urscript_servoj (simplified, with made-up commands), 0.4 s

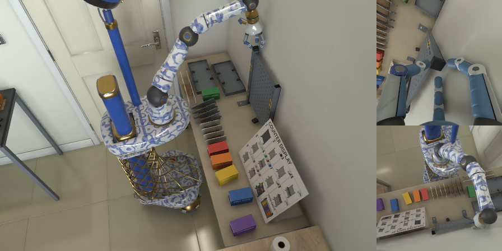R joints -31 42 -63 46 40 95 -5, 634 56 1255, 22 -2 -98, 97 -9 22, 40, tips 0 -28 146, 25 12 147, -25 12 147. Torso joints 578. Base. Camera -12 -1077 2217, 12 60 -79, 95 -29 -8
servoj([-0.5394, 0.7370, -1.0968, 0.7950, 0.6982, 1.6553, -0.0932])
rq_move(184)
set_thumb([0.000, -0.028, 0.146])
set_index([0.025, 0.012, 0.147])
set_middle([-0.025, 0.012, 0.147])
set_torso([0.578])
set_base([0.000, 0.000, 0.0000])

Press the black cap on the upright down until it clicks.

servoj([-0.5246, 0.7431, -1.0912, 0.7746, 0.7052, 1.6635, -0.0895])
rq_move(200)
set_thumb([0.000, -0.024, 0.146])
set_index([0.019, 0.011, 0.147])
set_middle([-0.020, 0.011, 0.146])
set_base([0.000, 0.000, -0.0001])
